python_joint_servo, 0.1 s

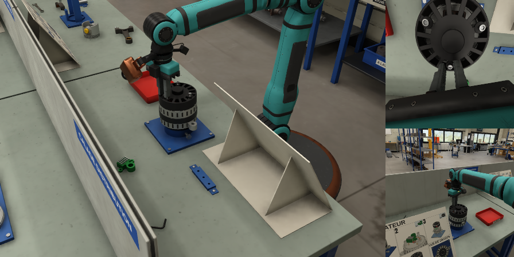R joints -11 -11 108 0 83 -20, 537 90 186, -1 0 -100, -51 86 1, 18. Base. Camera 765 1186 894, -23 -76 -61, -96 29 -1
arm.servo_j([-0.185, -0.187, 1.880, 0.005, 1.451, -0.353])
arm.gripper.move(0.018)
base.move(0.000, 0.000, 0.000)

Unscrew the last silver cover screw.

arm.servo_j([-0.189, -0.190, 1.882, -0.003, 1.445, 0.227])
